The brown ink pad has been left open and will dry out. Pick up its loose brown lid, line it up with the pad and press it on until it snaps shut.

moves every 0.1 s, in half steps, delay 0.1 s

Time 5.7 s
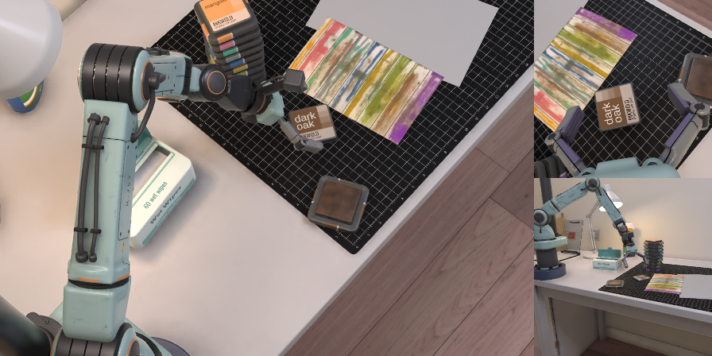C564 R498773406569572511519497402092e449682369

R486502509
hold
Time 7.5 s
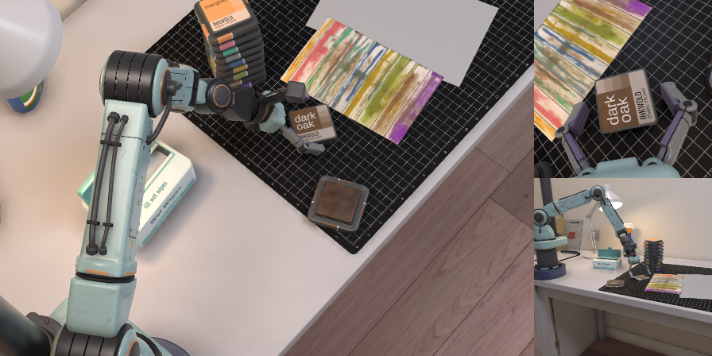C564 R498785410568572514521500402081e452692374

R500500500500500500460
R500500500500500500490
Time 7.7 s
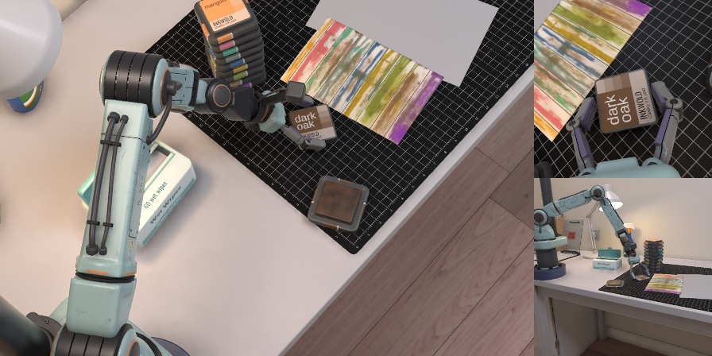C564 R498785410568572515521500402063e452692374

R500500500500500500490
R500500500500502500490
R500490498
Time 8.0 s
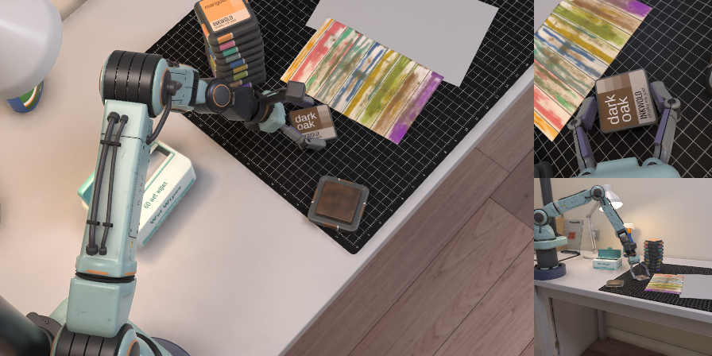C564 R498785410568572515521500402063e452692374

R500480496500506500500
R499468490500514500500
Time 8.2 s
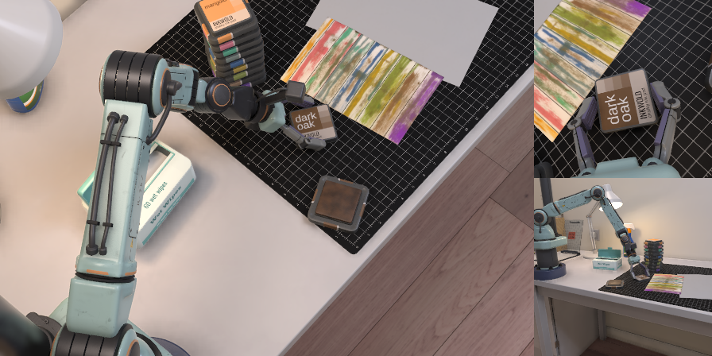C564 R498785410568572514520500402063e452692373

R499460484500522500500
R500460470500532500500
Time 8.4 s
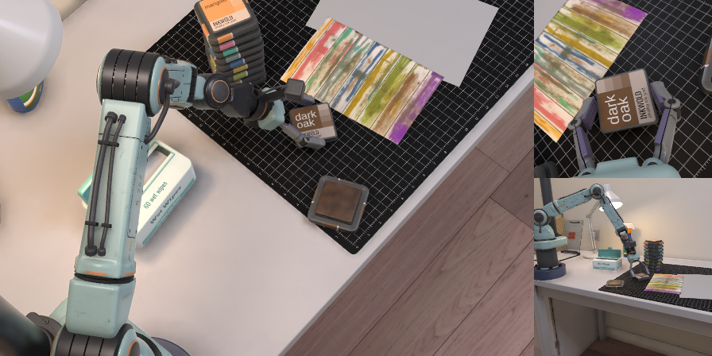C564 R498782409569572512517500401063e451690373

R500464460500536500500
R501474448500540500500
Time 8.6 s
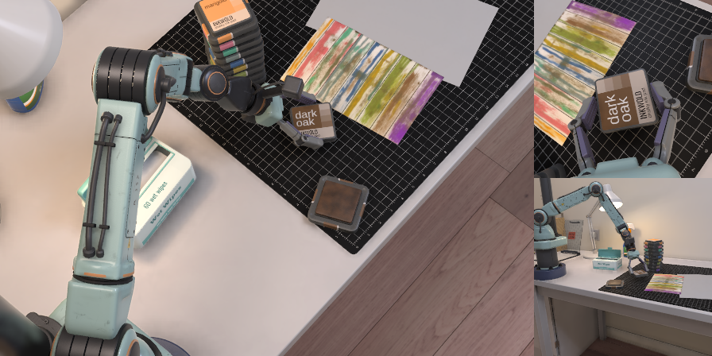C564 R498778407569572505507500400063e451687372

R501482444500540500500
R501492444500536500500
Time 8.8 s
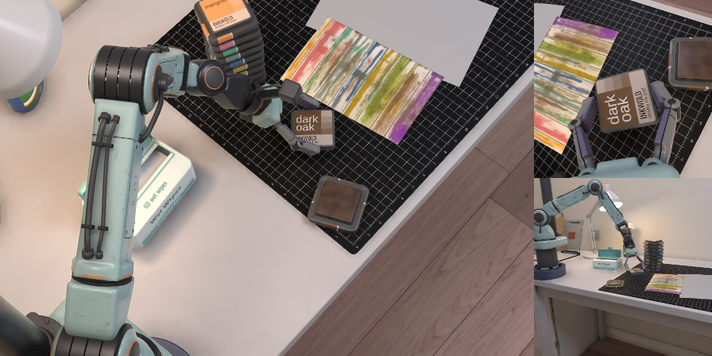C564 R498775402569572497495500400063e451685371

R499500450500532500500
R500504458498528500500
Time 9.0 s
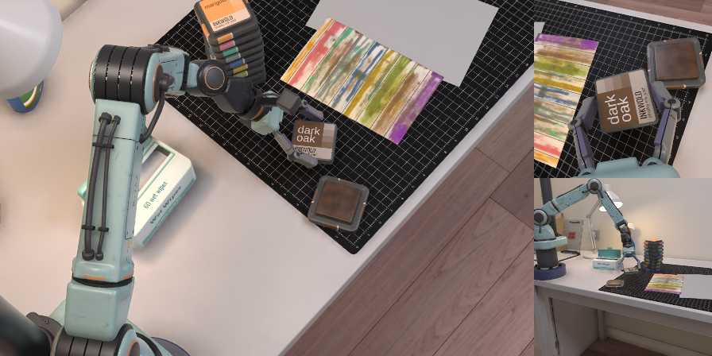C564 R498774396568572488482501402063e451685370

R500506464498522500500
R500508474500514500500
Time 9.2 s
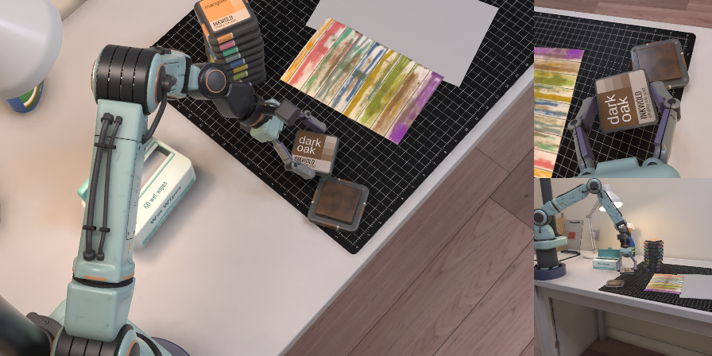C564 R498775392567572481473500404063e452685370

R501508480500508500500
hold
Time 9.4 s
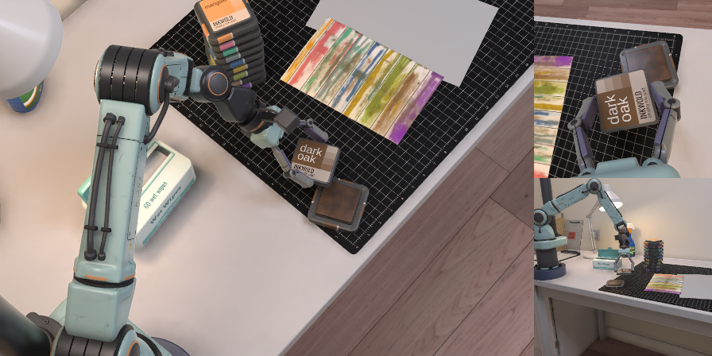C564 R498775389566572477467500405063e452685370

R500502496
hold
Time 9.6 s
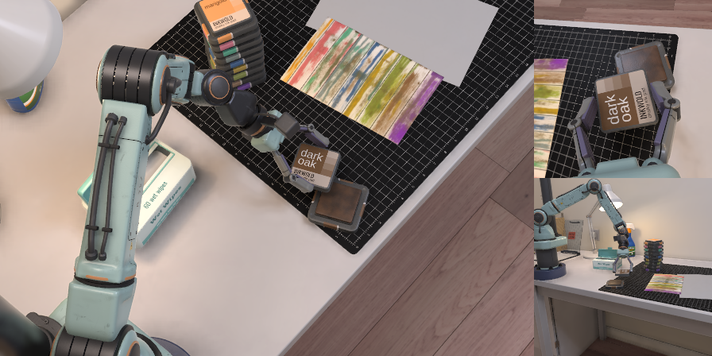C564 R498776388565572476466500406063e453685370

hold
hold
R509500489
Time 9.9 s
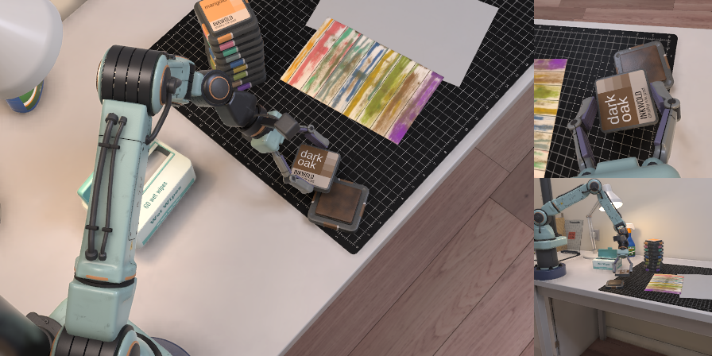C564 R498776388565572476466500406063e453685370

R519502477
R528504462
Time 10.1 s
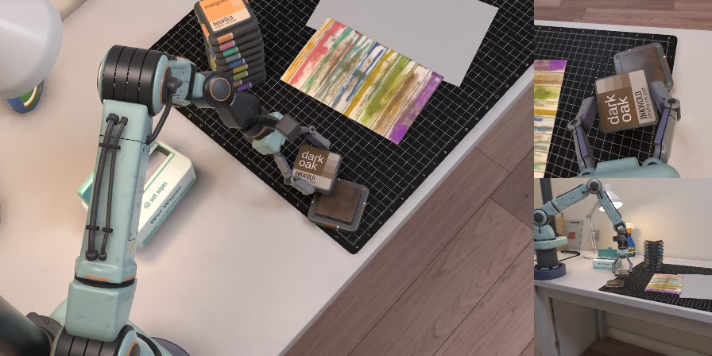C564 R499776387566572476466500406063e453685370

R532506458
R532506460500498500500e529494488
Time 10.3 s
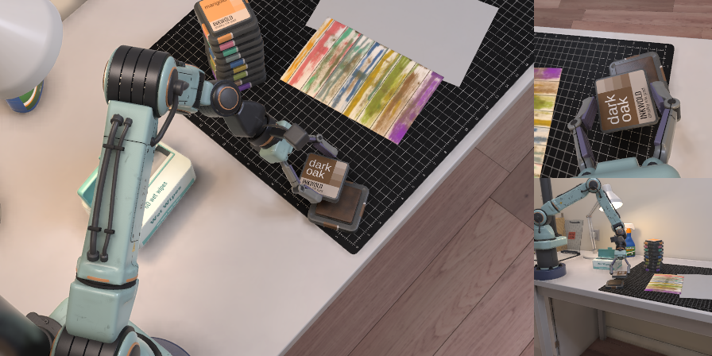C564 R502777383565572477466500406063e455684369

R526508466
R517510477
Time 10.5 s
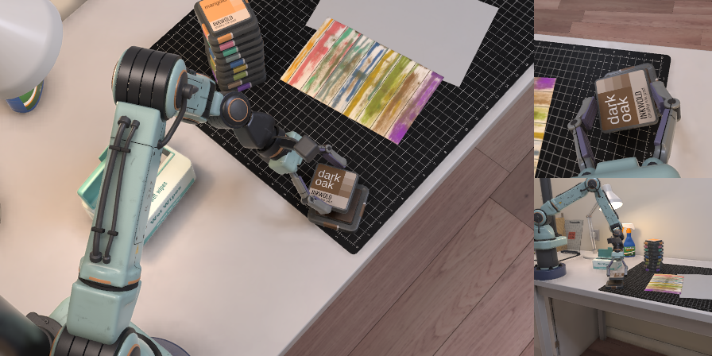C564 R505777379566572477467500406063e459683367

R509512487
R504512496
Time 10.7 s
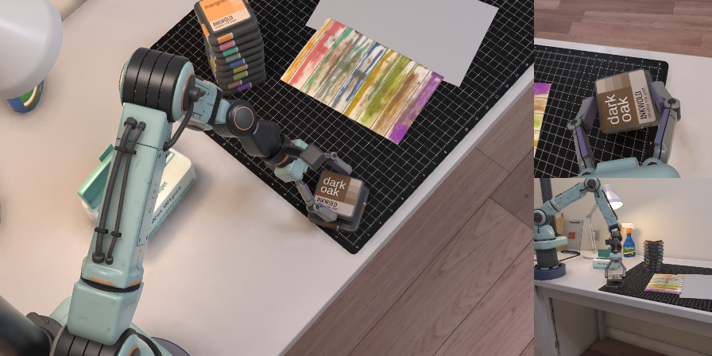C564 R506778377566572477467500406063e459683367

R502514498
R500512500
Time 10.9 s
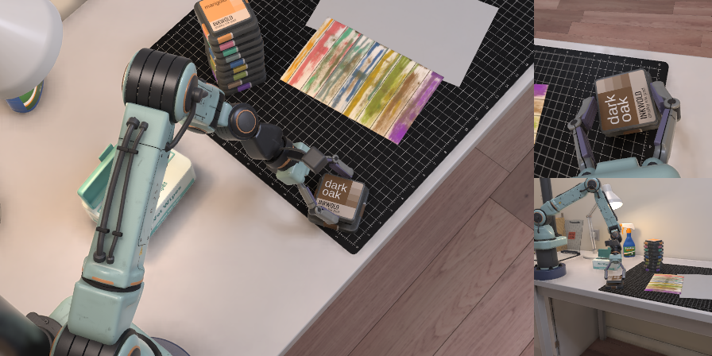C564 R506779377566572477467500406063e460684368

R500512500
R500510502
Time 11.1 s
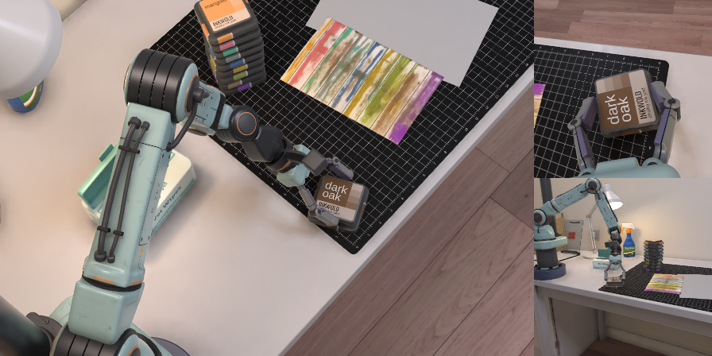C564 R506781377566572477467500406063e460685368

R500510500
R500508500
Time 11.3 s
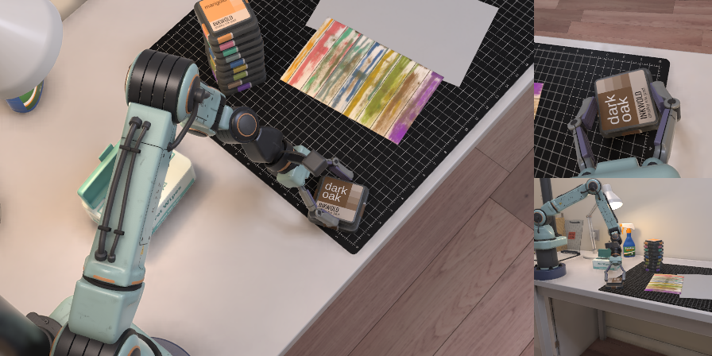C564 R506782377566572477467500406063e460686369

R500506500
hold
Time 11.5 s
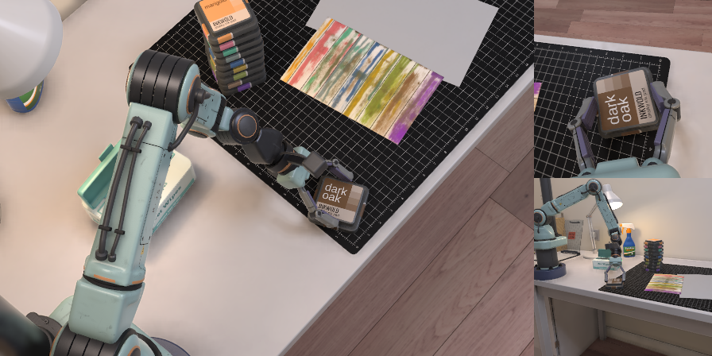C564 R506783377566572477467500406063e460687369

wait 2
R500500500500500498513
R500498500
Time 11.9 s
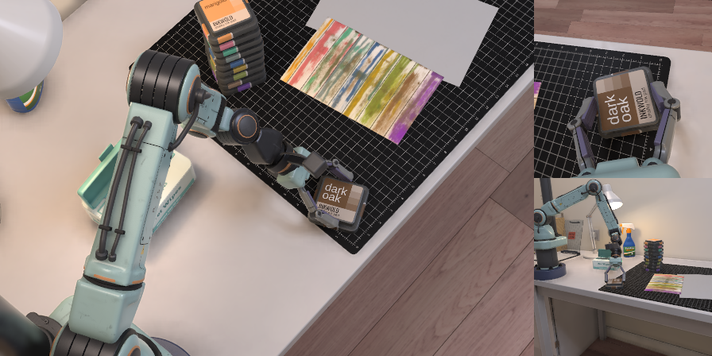C564 R506783377566572477467500406063e460687369

R500498500500500500500
R500496500
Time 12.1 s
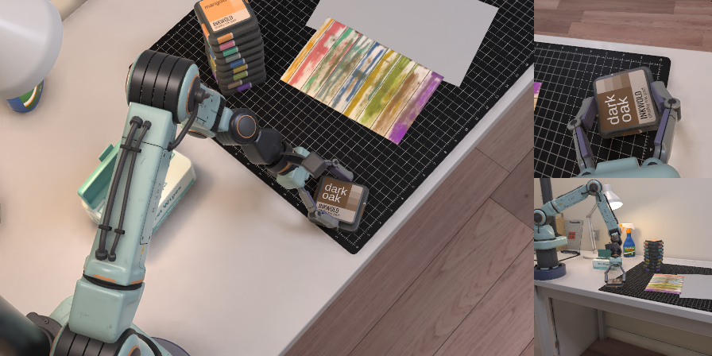C564 R506783377566571477467500406067e460687369

R500490500
R498484500
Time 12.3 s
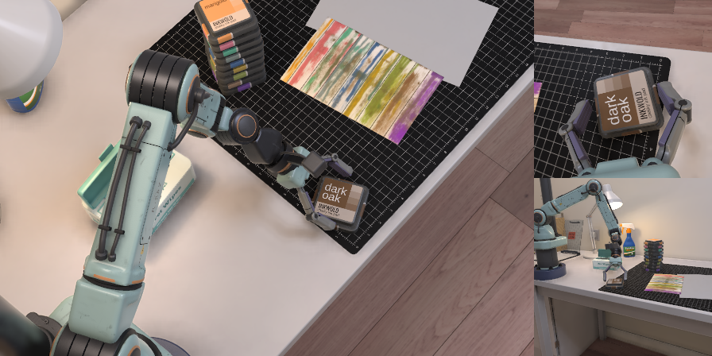C564 R506782377566572477467500406076e460687369

R496480502
R496482504
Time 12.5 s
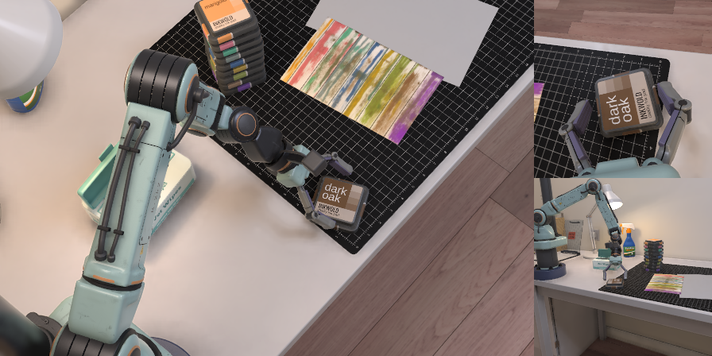C564 R506781377566572477467500406076e460685368

R496488502
R498494500
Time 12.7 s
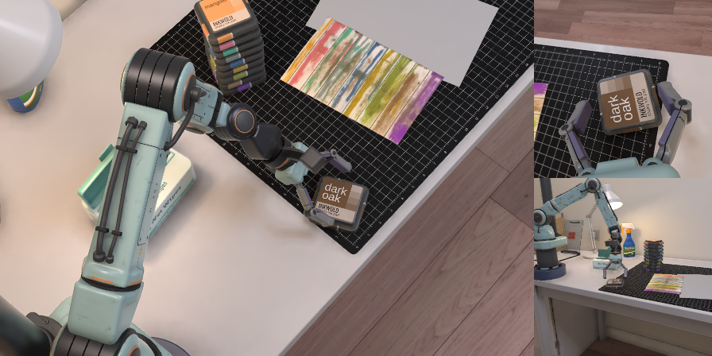C564 R506779378566572477467500406076e459684368

hold
hold
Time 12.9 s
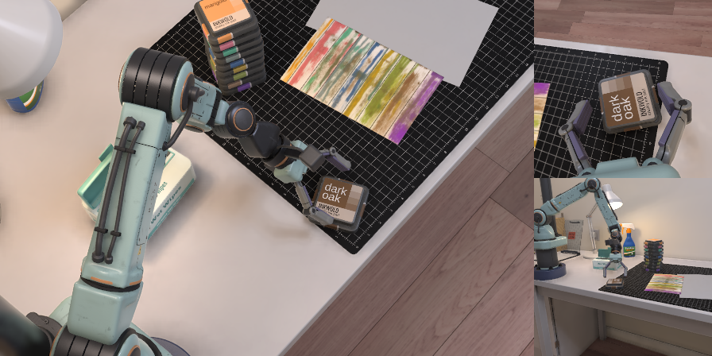C564 R506778378566572477467500406076e459683368

hold
R500500500500500500460
R500500500500500500460
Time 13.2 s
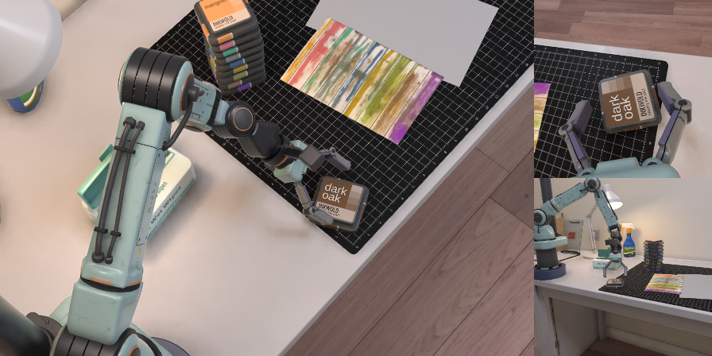C564 R506778378566572477467500406076e459683368

R500500500500500500460
R500500500500500500460
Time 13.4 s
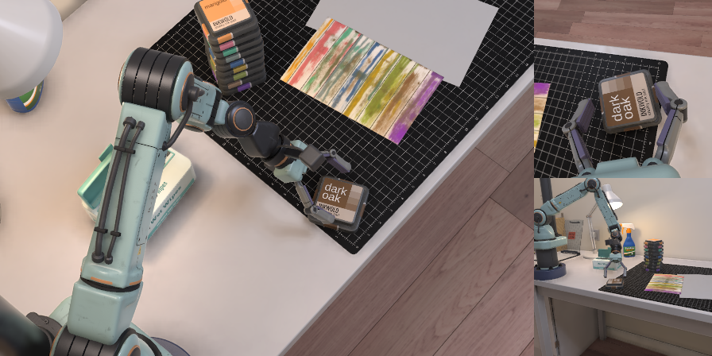C564 R506778378566572477467500406064e459683368

R500500500500500500460
R500500500500500500463
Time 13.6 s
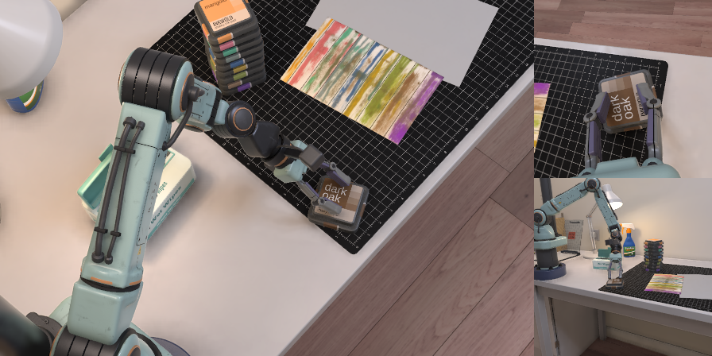C564 R506778378566572477467500406026e459683368

hold
hold
